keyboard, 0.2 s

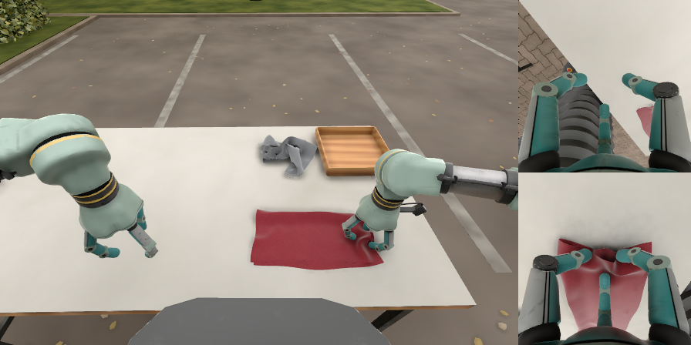R 273 563 329, 0 100 1, -50 1 -87, 41, tips 0 -30 144, 24 14 144, -24 14 144. L -246 439 242, 0 100 0, -1 0 100, 60, tips 0 38 147, 33 -19 146, -33 -19 147. Base. Head 0 45. Camera 1397, 0 71 71, 100 0 0

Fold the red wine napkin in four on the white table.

R> a2 x41 thumb 0 8 -2 index -8 -4 -4 middle 8 -5 -4 L> x1
